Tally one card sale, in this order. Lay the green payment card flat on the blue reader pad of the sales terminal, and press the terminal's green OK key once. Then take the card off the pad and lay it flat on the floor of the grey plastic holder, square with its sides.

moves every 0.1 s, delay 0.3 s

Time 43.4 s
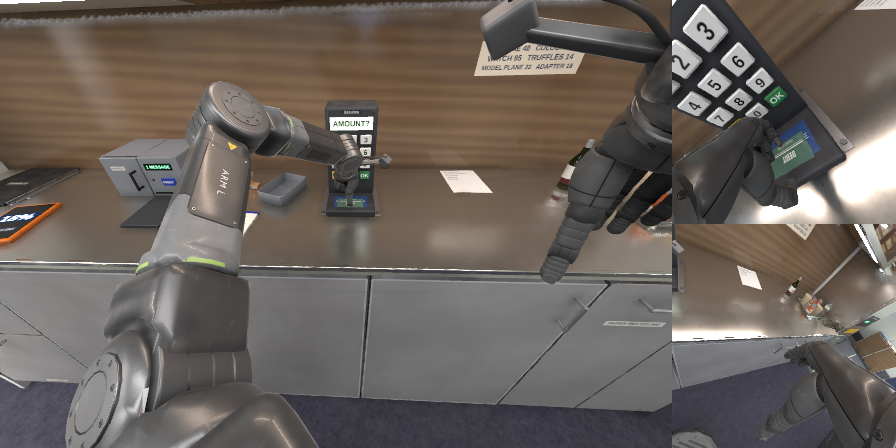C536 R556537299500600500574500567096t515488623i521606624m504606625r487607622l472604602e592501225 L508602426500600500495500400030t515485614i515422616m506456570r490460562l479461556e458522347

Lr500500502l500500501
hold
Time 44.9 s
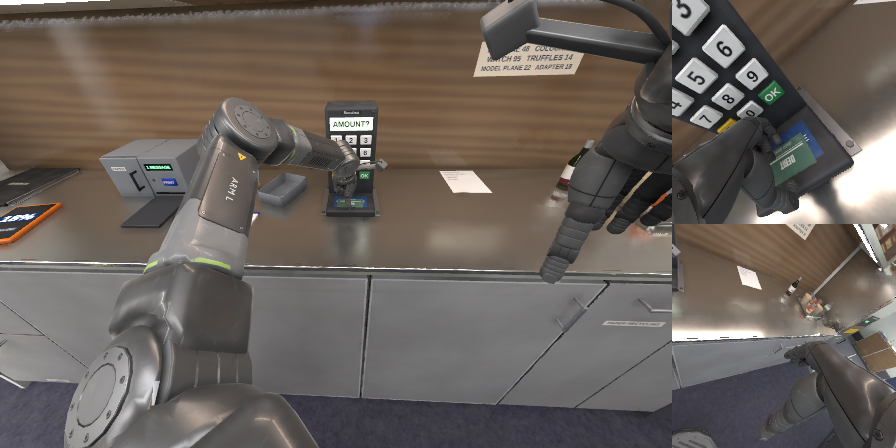C536 R556537299500600500574500567096t515488623i521606624m504606625r487607622l472604602e592502226 L508607431500600499492499400037t515489613i515417614m506456574r490460566l479461559e460527350

Lt501496497i501505498
L500497498t501495499i500505500
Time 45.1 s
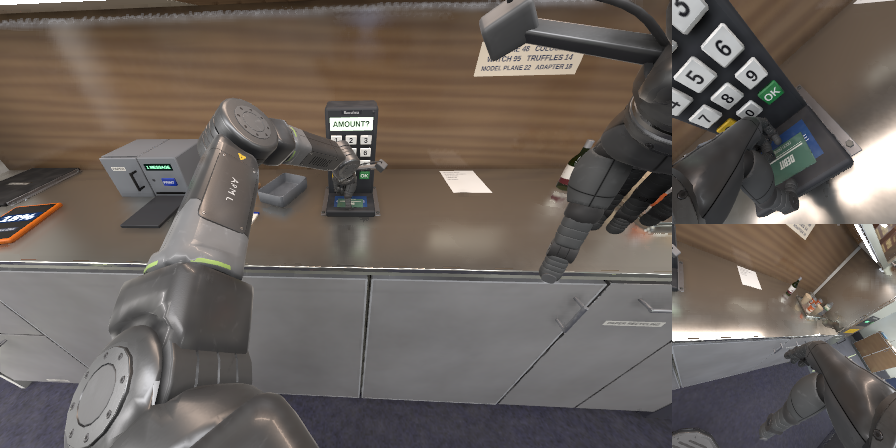C536 R556537299500600500574500567096t515488623i521606624m504606625r487607622l472604602e592502225 L508608431500600499492499400033t515487609i516420610m506456574r490460566l479461559e460528350

L500493497t500498500i500502500r500500499
L499490495t499496500i500504499m500500497r500500497l500500498
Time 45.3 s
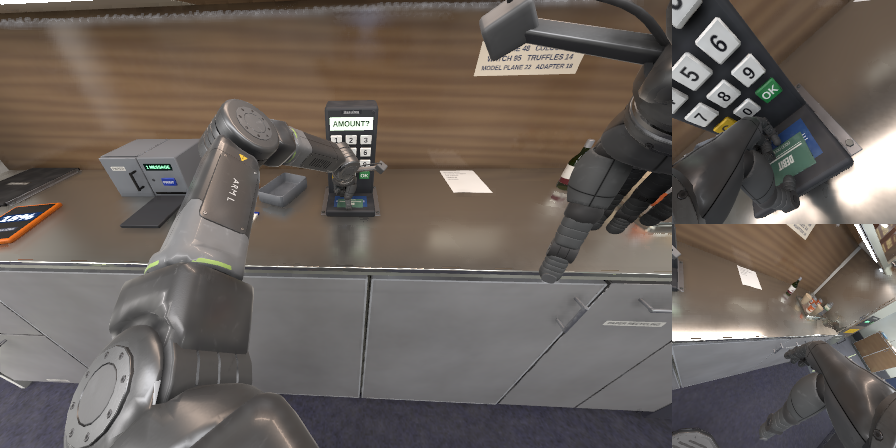C536 R556537299500600500574500567096t515488623i521606624m504606625r487607622l472604602e592502225 L508609431500600499492500400030t516485607i516422608m506456574r490460566l479461559e460528350

L499487492
L499484488m500500497r500500497l501500497
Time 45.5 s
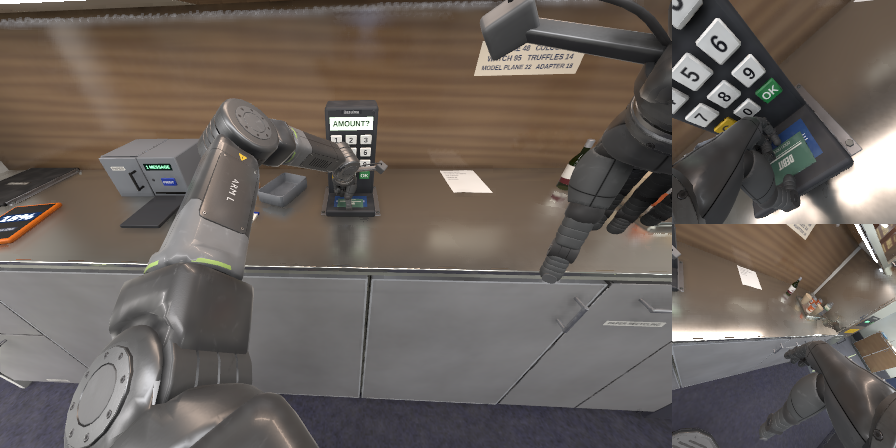C536 R556537299500600500574500567096t515488623i521606624m504606625r487607622l472604602e592502225 L508608430500600500492500400030t516484607i516422609m506456574r490460566l479461559e460527349

L499483485t500496499m500500497r500500497
L499488489m500500497r500500497l501499498
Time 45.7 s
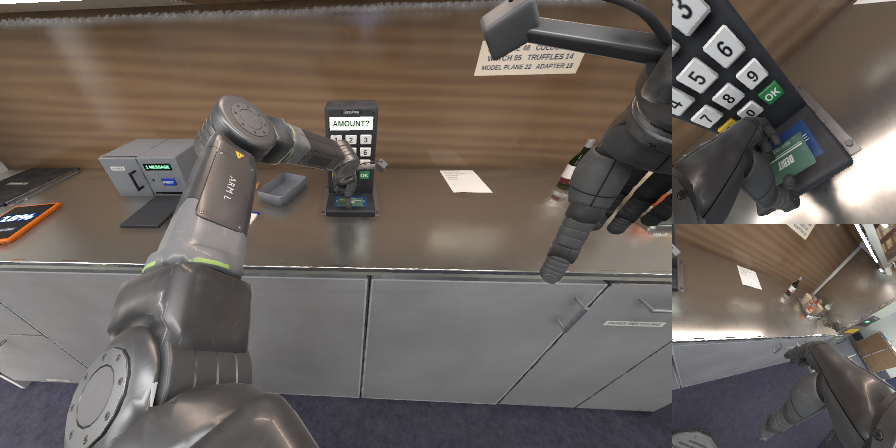C536 R556537299500600500574500567096t515488623i521606624m504606625r487607622l472604602e592501225 L507606429500600500492500400030t516484608i516422608m506456572r490460564l479461558e458525348

Lm500500497r500500497l500500498
L500499498
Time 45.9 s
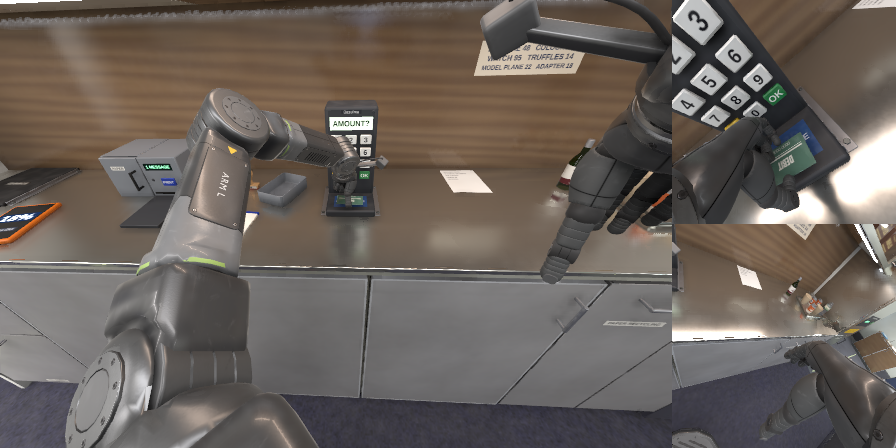C536 R556537298500600500574500567096t515488623i521606624m504606625r487607622l472604602e592501225 L507602426500600500492500400030t516484608i516422608m506456570r490460562l479461556e456523347

Lm500500497r499499498l500499498
L499498498500501500500
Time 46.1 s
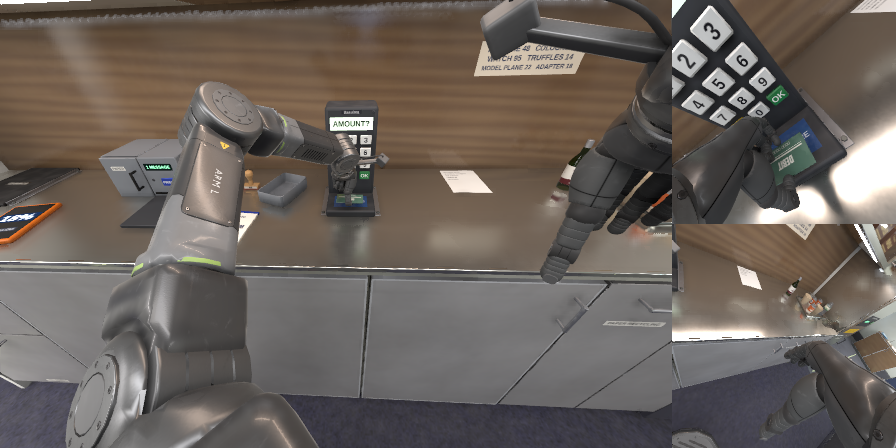C536 R556537299500600500574500567096t515488623i521606624m504606625r487607622l472604602e592502225 L507601426500600500492500400030t516484608i516422608m506456568r491460560l479460555e456522347

L493494495501502500500
L484490491503502500500m500499499r500499499l500499499
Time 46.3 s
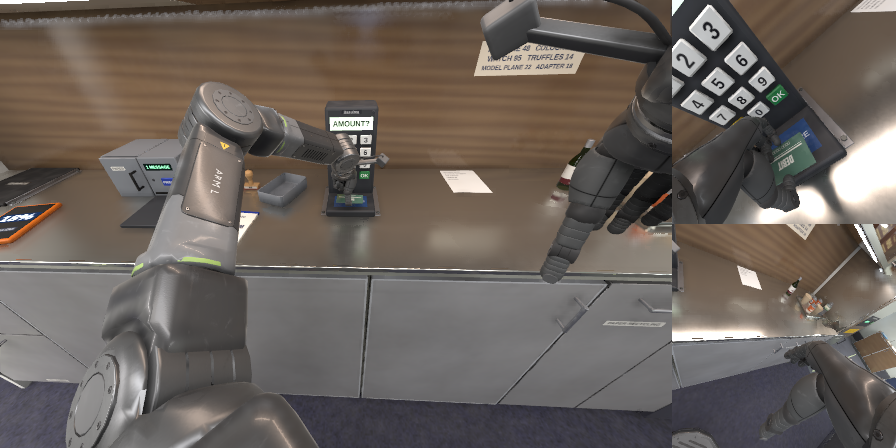C536 R556537299500600500574500567096t515488623i521606624m504606625r487607622l472604602e592501225 L507601425500600500492500400030t516484608i516422608m506456567r490460559l479460554e456522347

L469485488505504499500e462491488
L456483487506506498500
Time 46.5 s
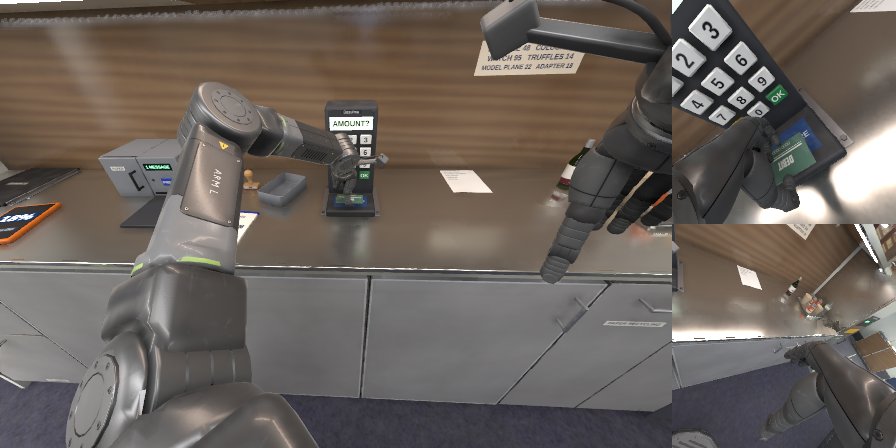C536 R556537299500600500574500567096t515488623i521606624m504606625r487607622l472604602e592501225 L506601425500600500491500400030t516484608i516422608m506456565r490459559l479459553e454521346

L448485490506507498500
L446489496506507498500e442513479
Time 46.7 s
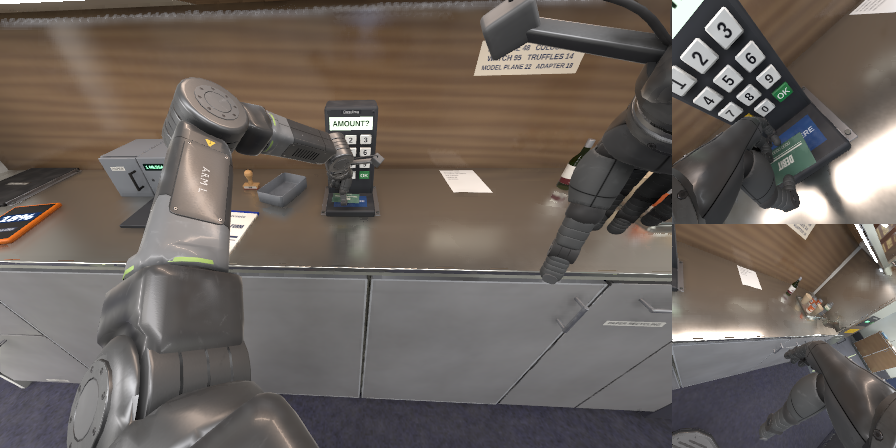C536 R556537298500600500574500567096t515488623i521606624m504606625r487607622l472604602e592501225 L500598423501600504489504401031t516484608i516422608m506455565r490459558l478459552e446519344

L446492504506508499500e453513479
L448494511507508499500e464512481
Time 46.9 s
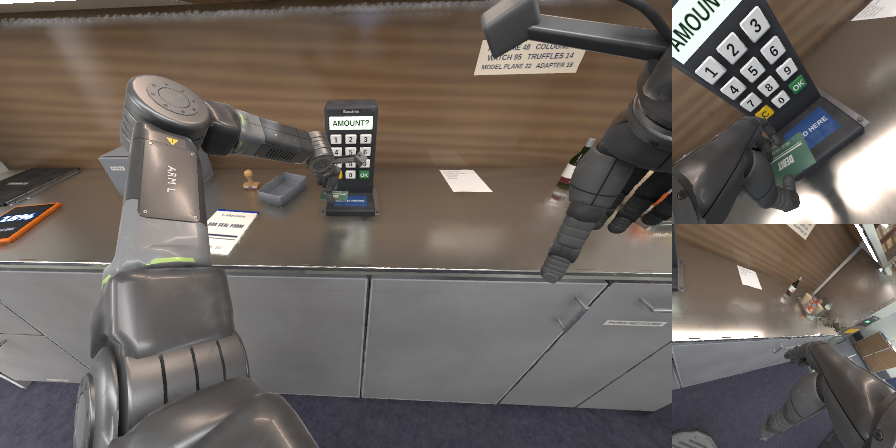C536 R556537298500600500574500567096t515488623i521606624m504606625r487607622l472604602e592501225 L489594421503600508484509402031t516484608i516422608m506455565r490459558l478459552e432520340

L452496521507507498500
L457497530507507498500
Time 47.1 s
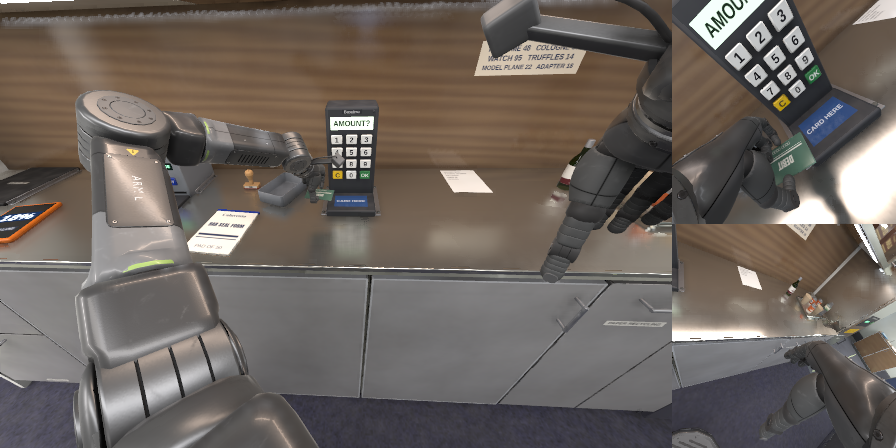C536 R556537299500600500574500567096t515488623i521606624m504606625r487607622l472604602e593502225 L478593422505599513478513403031t516484608i516422608m506455565r490459558l478459552e422523335

L465499535507507499500
L473501537507506500500
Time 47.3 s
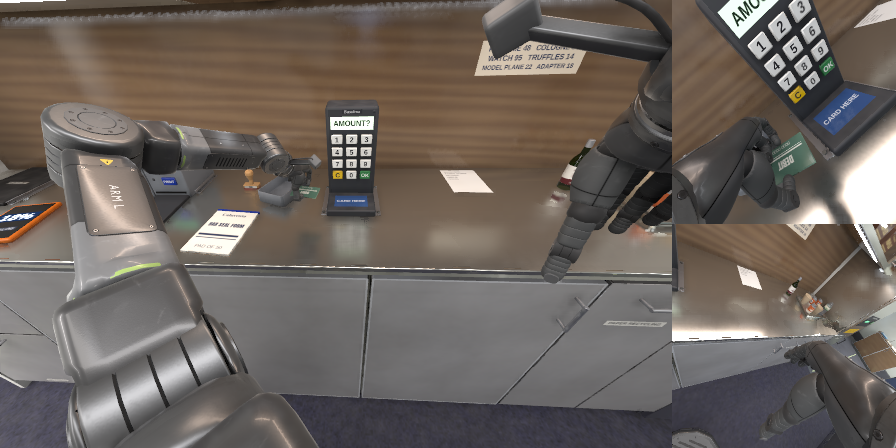C536 R556537298500600500574500567096t515488623i521606624m504606625r487607622l472604602e593501225 L467592426507598518473519406031t516484608i516422608m506455565r490459558l478459552e416526332

L477500534506505500500
L479501529505504500500
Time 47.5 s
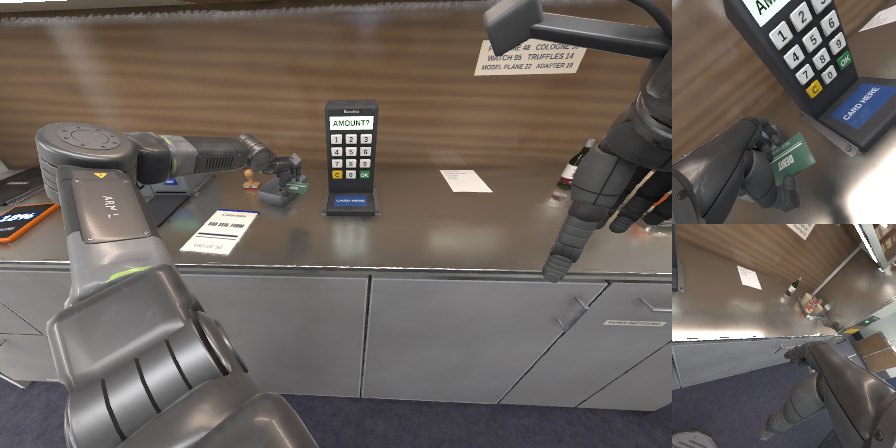C536 R556537298500600500574500567096t515488623i521606624m504606625r487607622l472604602e593501225 L460592434510597522468524408031t516484608i516422608m506455565r490459558l478459552e413535333

L482503525504503500500
L489501525504504500500
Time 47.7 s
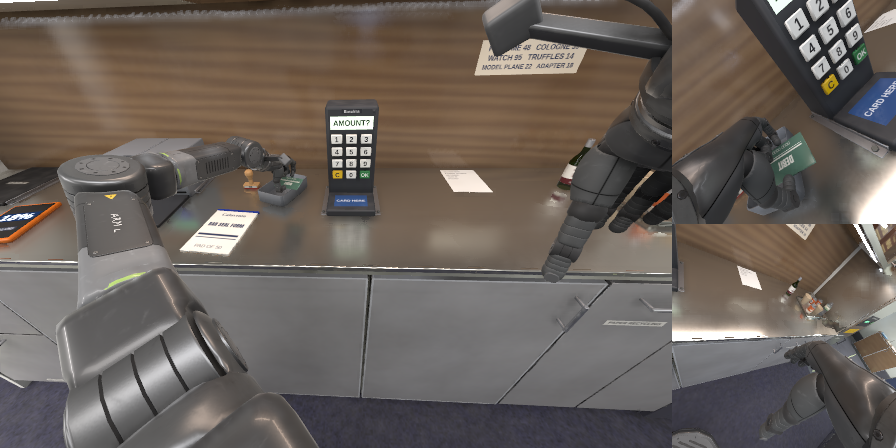C536 R556537298500600500574500567096t515488623i521606624m504606625r487607622l472604602e593501225 L455592442512596526465528411031t516484608i516422608m506455565r490459558l478459552e413549335

L490500522503504500500
L491500517503503500500
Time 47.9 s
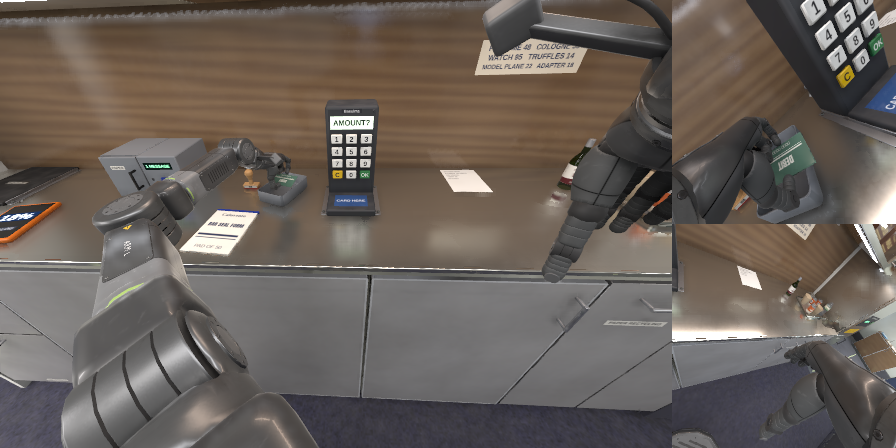C536 R556537298500600500574500567096t515488623i521606624m504606625r487607622l472604602e593501225 L451593448513595528463531412031t516484608i516422608m506455565r490459558l478459552e419564338

L495499510
L498498503
